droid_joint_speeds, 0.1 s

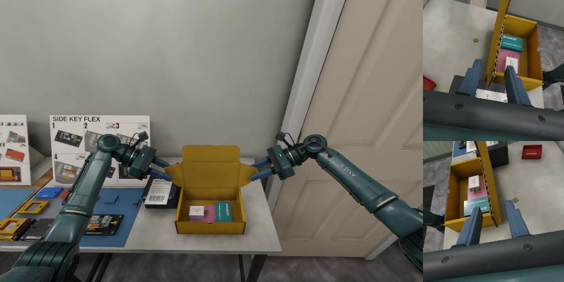R joints 48 37 -42 73 -72 77 -73, 541 -144 154, 2 84 -54, 100 -2 1, 36. L joints 40 18 -8 71 78 -99 107, 542 144 150, 0 -84 -54, -100 1 -1, 36. Torso joints 482. Base. Camera 118 0 569, 83 0 -56, 0 -100 0

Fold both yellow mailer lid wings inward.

[0.00, 0.00, -0.01, 0.02, -0.01, 0.00, 0.02, 1.00, 0.03, -0.01, 0.01, -0.10, 0.06, -0.04, -0.10, 1.00, 0.000, 0.000, 0.000, 0.00]
